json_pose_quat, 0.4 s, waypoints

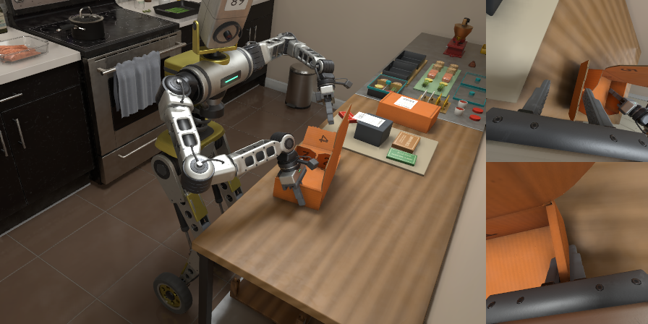R 480 -101 869, 44 7 -90, 18 -98 1, 9. L 388 287 970, 48 -44 -76, 18 -80 58, 56. Base. Camera 844 -1085 1684, -43 71 -56, 83 56 7
{"right": {"position": [0.480, -0.101, 0.869], "rotation": [0.016, -0.969, -0.091, -0.228], "gripper": 0.009}, "left": {"position": [0.388, 0.287, 0.970], "rotation": [0.277, 0.924, 0.160, 0.210], "gripper": 0.056}, "base": [0.000, 0.000, 0.000]}

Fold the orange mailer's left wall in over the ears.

{"right": {"position": [0.482, -0.102, 0.864], "rotation": [0.013, -0.967, -0.090, -0.237], "gripper": 0.000}, "left": {"position": [0.416, 0.258, 0.921], "rotation": [0.299, 0.922, 0.076, 0.232]}}
